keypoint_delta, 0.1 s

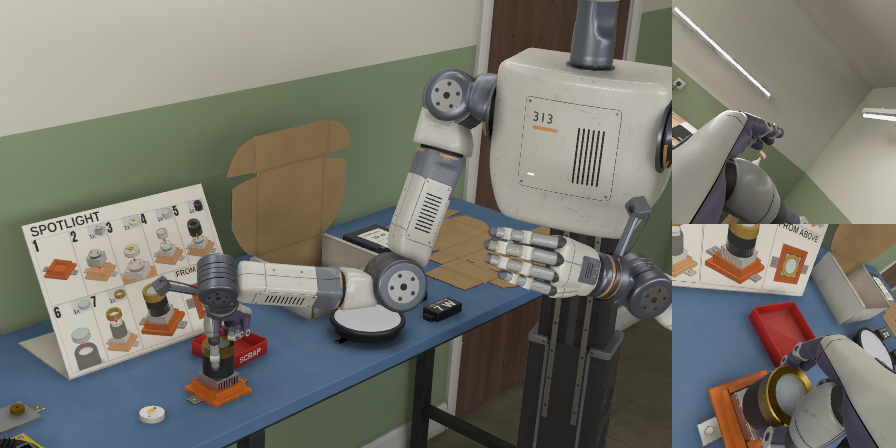R -173 966 1845, 1 100 0, 8 0 100, 51, tips 16 13 124, 24 79 125, 6 79 125, -10 40 62, -21 39 56. L 232 520 1341, -96 -10 24, 19 39 90, 96, tips 15 12 123, 21 -106 124, 4 -106 125, -13 -107 122, -28 -104 102. Base. Camera 1043, 2 35 93, 100 -4 0

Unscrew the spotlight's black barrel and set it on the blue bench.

R500501500525500518475500482t501522496i499487498m500487497r500500497l500500498 L500500500 B500500500
